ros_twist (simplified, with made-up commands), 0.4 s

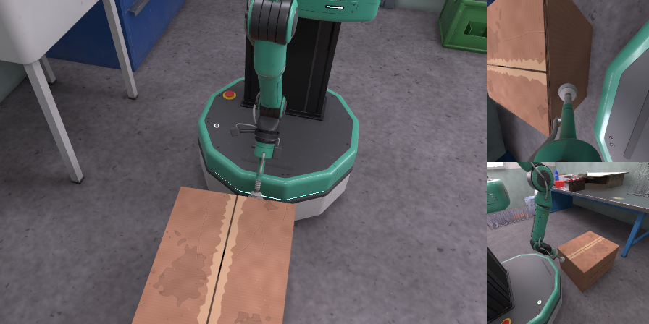R 341 -6 247, 53 -1 -85, -84 -15 -52, 40. Camera 1038 110 1200, -65 -14 -75, -24 97 2

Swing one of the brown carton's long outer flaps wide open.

twist: {linear: {x: 0.034, y: 0.001, z: 0.050}, angular: {x: 0.00, y: 0.00, z: 0.00}}
gripper: {position: 0.040}
